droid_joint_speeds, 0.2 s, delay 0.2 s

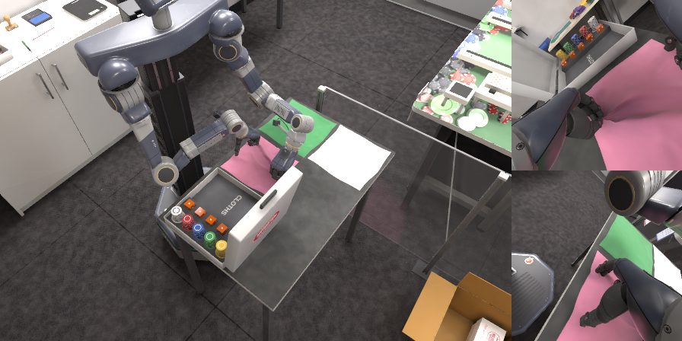R joints -6 33 -71 94 40 -78 -18, 241 146 23, 3 -17 -98, -17 97 -17, 90, tips 15 -5 125, 24 100 125, 6 101 124, -10 40 66, -21 39 60. L joints 54 26 -58 88 58 -90 -70, 433 166 15, 0 0 -100, -18 98 0, 0, tips 16 -46 121, 23 -59 125, 5 -56 124, -10 -43 56, -22 -42 51. Torso joints 596. Base. Camera 1118 -474 1284, -48 37 -80, 63 78 -2

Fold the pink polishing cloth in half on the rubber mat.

[0.08, -0.05, 0.00, 0.07, 0.00, 0.03, -0.04, 0.05, 0.000, 0.000, 0.000, 0.000, 0.000, 0.000, 0.000, 0.000, 0.000, 0.000, 0.000, 0.000, 0.000, 0.000, 0.000, 0.00, 0.00, 0.00, 0.00, 0.00, 0.00, 0.00, 1.00, 0.000, 0.000, 0.000, 0.000, 0.000, 0.000, 0.000, 0.000, 0.000, 0.000, 0.000, 0.000, 0.000, 0.000, 0.000, 0.000, 0.000, 0.000, 0.00]
